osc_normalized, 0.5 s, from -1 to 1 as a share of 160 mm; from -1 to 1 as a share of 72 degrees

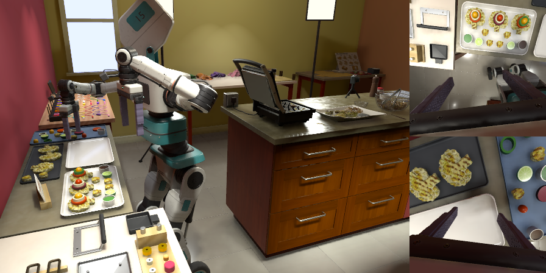R 411 -311 81, -2 0 -100, -63 -77 1, 104. L 330 339 277, 0 0 -100, 0 -100 0, 128. Base. Camera 749 1414 648, -54 -77 -34, -82 57 0

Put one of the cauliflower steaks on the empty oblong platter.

[0.563, 0.406, -0.080, -0.001, -0.006, -0.062, -0.63, 0.000, 0.000, 0.000, 0.000, 0.000, 0.000, -1.00, 0.000, 0.000, 0.000]
